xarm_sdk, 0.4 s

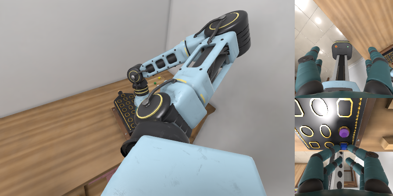R 141 -427 79, -26 27 -93, -72 -69 0, 15, tips 18 -16 130, 19 16 131, -19 12 130, -19 -12 130. L 445 -37 347, 0 0 -100, 0 -100 0, 112, tips 19 66 131, 19 -66 131, -19 -66 131, -19 66 131. Base. Head -77 44. Camera 70 -82 565, 15 -70 -70, -98 -22 0
right.set_servo_cartesian([141.4, -427.5, 79.4, 180.0, 22.0, -46.4])
right.set_gripper_position(116)
right.move_thumb(18.3, -15.5, 130.3)
right.move_index(18.6, 15.9, 130.7)
right.move_middle(-18.6, 12.2, 129.9)
right.move_ring(-18.6, -11.7, 129.8)
left.set_servo_cartesian([445.2, -37.2, 347.4, -179.9, 0.1, 0.0])
left.set_gripper_position(850)
left.move_thumb(18.6, 66.1, 131.0)
left.move_index(18.6, -66.1, 131.0)
left.move_middle(-18.6, -66.1, 131.0)
left.move_ring(-18.6, 66.1, 131.0)
base.move(0.0, 0.0, 0.0)
head.move(-77.4, 44.4)

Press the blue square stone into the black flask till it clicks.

right.set_servo_cartesian([140.0, -427.4, 91.1, 180.0, 22.0, -46.4])
right.set_gripper_position(70)
right.move_thumb(18.3, -12.6, 131.2)
right.move_index(18.6, 12.0, 130.6)
right.move_middle(-18.6, 10.4, 131.0)
right.move_ring(-18.6, -10.0, 130.8)
left.set_servo_cartesian([445.3, -37.3, 347.3, -179.9, 0.0, 0.0])
head.move(-77.3, 44.4)
